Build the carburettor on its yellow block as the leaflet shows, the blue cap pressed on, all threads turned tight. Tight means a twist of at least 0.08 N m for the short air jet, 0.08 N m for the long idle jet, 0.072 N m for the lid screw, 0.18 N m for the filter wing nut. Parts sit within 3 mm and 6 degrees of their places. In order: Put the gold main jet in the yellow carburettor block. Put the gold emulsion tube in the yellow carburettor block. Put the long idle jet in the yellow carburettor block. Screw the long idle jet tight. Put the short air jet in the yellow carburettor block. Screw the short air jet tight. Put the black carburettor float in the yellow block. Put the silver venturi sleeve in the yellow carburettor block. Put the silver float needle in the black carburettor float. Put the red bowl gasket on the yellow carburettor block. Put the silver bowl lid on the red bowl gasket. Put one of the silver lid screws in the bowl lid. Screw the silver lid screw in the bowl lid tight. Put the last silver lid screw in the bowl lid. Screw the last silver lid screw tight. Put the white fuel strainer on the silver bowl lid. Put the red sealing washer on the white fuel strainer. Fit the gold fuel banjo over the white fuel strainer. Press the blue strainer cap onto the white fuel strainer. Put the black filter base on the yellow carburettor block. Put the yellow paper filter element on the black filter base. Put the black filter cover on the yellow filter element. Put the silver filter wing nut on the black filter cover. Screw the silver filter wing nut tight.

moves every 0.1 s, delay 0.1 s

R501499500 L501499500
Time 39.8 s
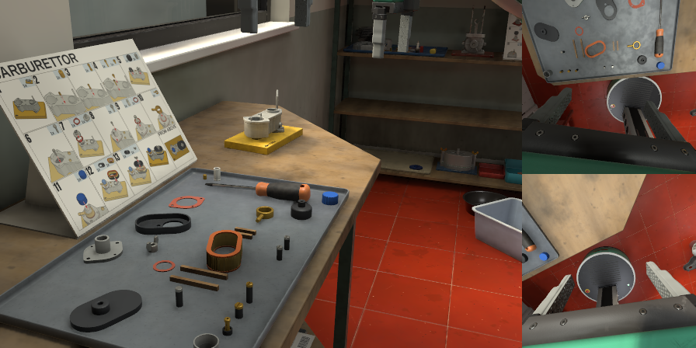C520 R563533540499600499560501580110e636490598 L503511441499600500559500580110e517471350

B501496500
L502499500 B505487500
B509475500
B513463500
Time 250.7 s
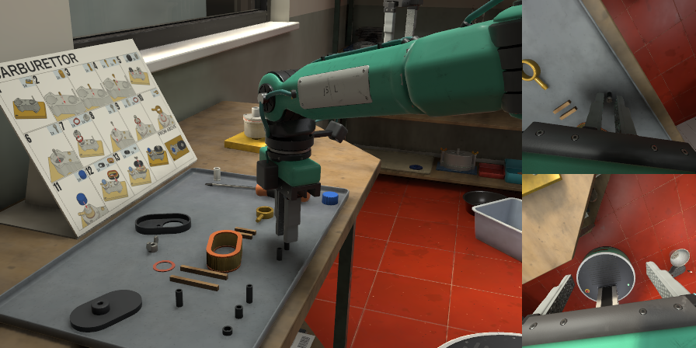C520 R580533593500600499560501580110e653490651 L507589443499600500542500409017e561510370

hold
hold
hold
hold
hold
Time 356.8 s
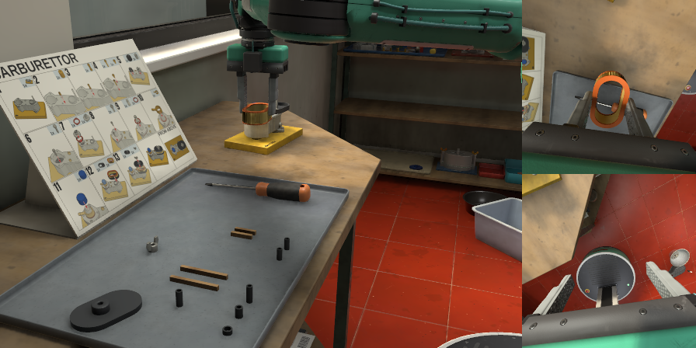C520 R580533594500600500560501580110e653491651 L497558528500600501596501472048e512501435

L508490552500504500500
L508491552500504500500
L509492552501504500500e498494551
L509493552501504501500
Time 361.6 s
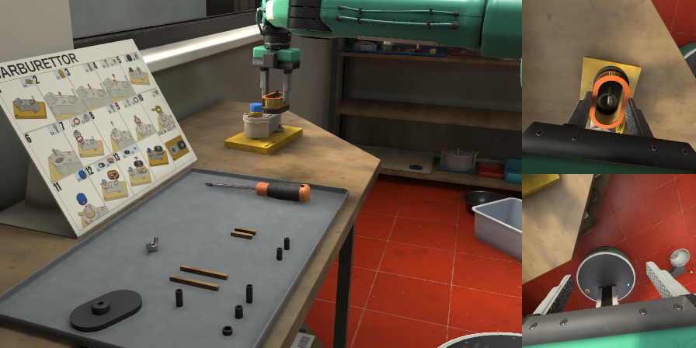C520 R580533594499600499560501580110e653491651 L507570602499600501588501453048e523508509

hold
hold
hold
L501499499500500499500
L502499499501500499500
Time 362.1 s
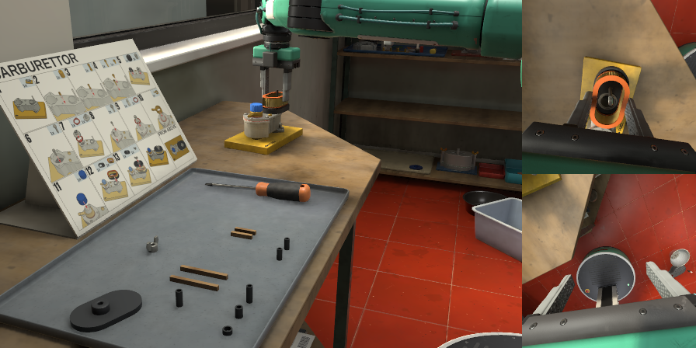C520 R580533594499600499560501580110e653491651 L507570602500600501588501453048e523509509

L502500499502500499500
L501502499
L500503499
L500504499
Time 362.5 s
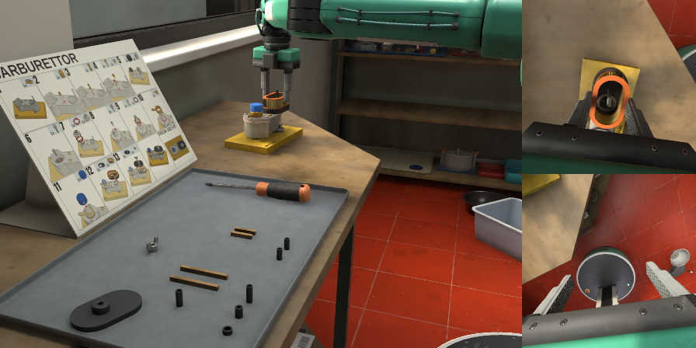C520 R580533594499600499560501580110e653491651 L507571602501600503588500453048e523509508

L501505499
L501503498
L501502498
hold
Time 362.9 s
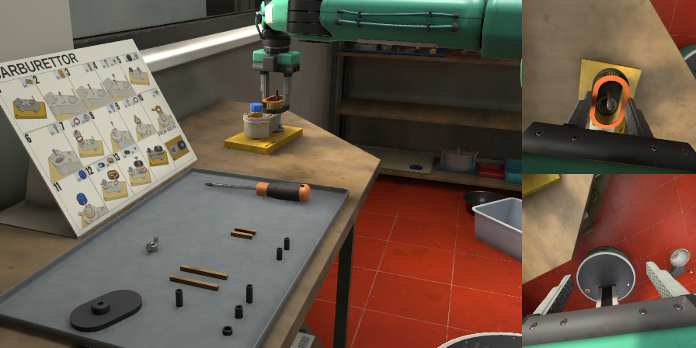C520 R580533594499600499560501580110e653491651 L507573602501600503588501453048e523510508

L500500499500500500510
L500500499500500500508
hold
L501499499
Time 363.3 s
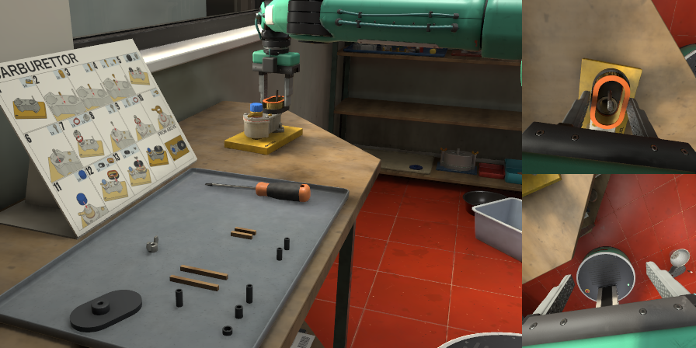C520 R580533594499600499560501580110e653491651 L507573602501600503588501453056e523511508

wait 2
L501488499
L501477499
L500473499
L500474496500499500500
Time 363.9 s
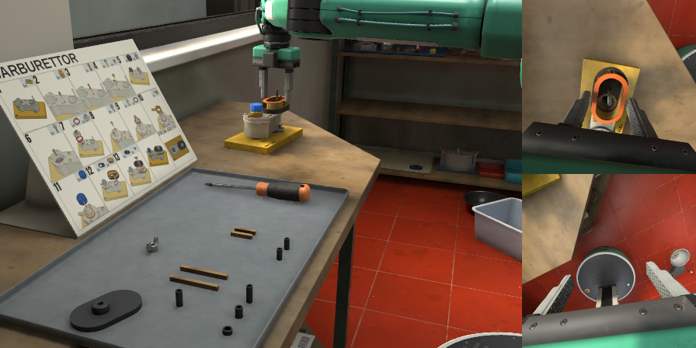C520 R580533594499600499560501580110e653491651 L507567602501600503588501453056e523507508

L496475485500494500500e495485489
L492477471500488500476
L488484458500484500500
L486493450500482500500
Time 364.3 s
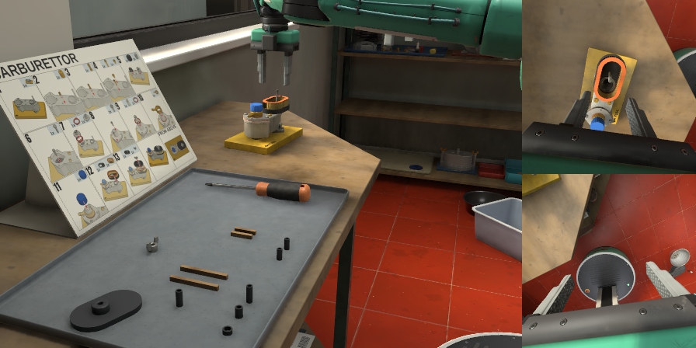C520 R580533594499600499560501580110e653492651 L505557594500600503593501464034e517501496

L485499447500482499500e483498452
L486500447499482499500
L486500447499482500500
L486501447499482500500
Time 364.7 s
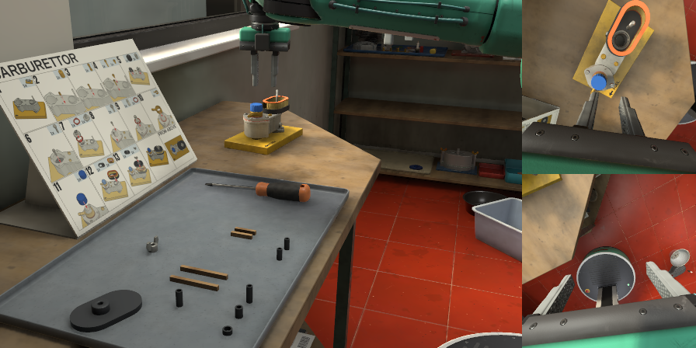C520 R580533594499600499560501580110e653491651 L499556574500600503599501488032e512500479

L485501447500482499500e495500454
L486502448500482499500
L487503448499482500500
L487505448499483500500
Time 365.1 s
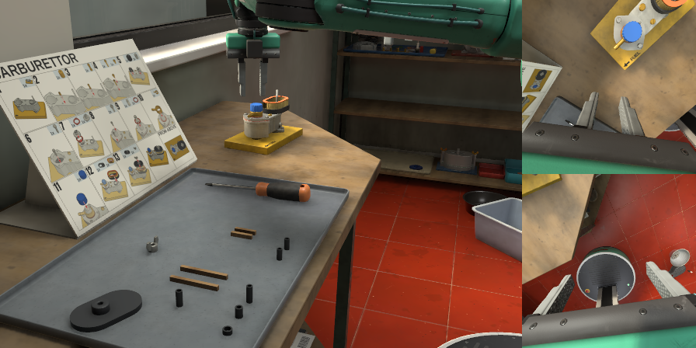C520 R580533594499600499560501580110e653491651 L492558548499600503598500519032e510501452

L486505448499483500500
L486505449499482500500e507503458
L486505449500482500500e509501459
L487505449500482499500
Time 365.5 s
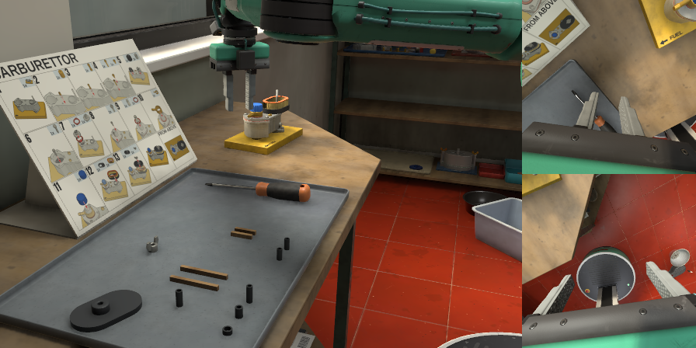C520 R580533594500600499560501580110e653491651 L486560528499600502591501542032e512502437

L487505449499482499500
L486505449499483500500
L486505449500482500500
L487505449500482500500e515504468
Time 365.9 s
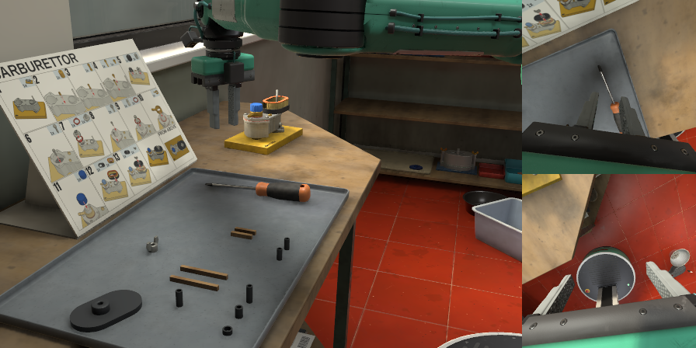C520 R580533594500600499560501580110e653491651 L478563502499600501574500567032e519506414

L487505449499482500500e516503470
L487505449499482500500e516502473
L487505449500483500500
L486504450500483500500
